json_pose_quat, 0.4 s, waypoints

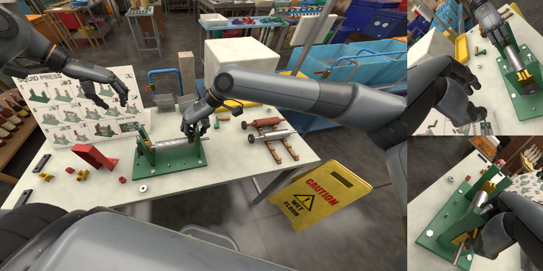R 433 126 928, 1 2 -100, -44 90 1, 19, tips 17 30 123, 25 65 125, 6 66 124, -14 61 121. L 401 390 1040, 0 0 -100, -64 77 0, 32, tips 16 -22 123, 26 -71 125, 6 -71 125, -15 -71 121. Base. Head 14 50. Camera 125 20 1309, 62 16 -77, 25 -97 0
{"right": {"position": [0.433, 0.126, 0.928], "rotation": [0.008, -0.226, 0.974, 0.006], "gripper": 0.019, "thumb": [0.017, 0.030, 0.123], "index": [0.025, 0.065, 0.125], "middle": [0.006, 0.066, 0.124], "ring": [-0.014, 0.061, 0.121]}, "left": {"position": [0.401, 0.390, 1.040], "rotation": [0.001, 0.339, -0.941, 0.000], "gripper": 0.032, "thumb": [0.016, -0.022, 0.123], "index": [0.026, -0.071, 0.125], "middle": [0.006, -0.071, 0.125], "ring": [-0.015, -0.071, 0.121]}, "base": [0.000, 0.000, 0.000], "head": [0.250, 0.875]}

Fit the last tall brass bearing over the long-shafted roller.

{"right": {"position": [0.433, 0.125, 0.928], "rotation": [0.008, -0.225, 0.974, 0.006], "gripper": 0.025, "thumb": [0.017, 0.027, 0.123], "index": [0.025, 0.068, 0.124], "middle": [0.006, 0.069, 0.124], "ring": [-0.014, 0.065, 0.121]}, "left": {"position": [0.402, 0.390, 1.040], "gripper": 0.033, "thumb": [0.016, -0.023, 0.123], "index": [0.026, -0.072, 0.125]}}
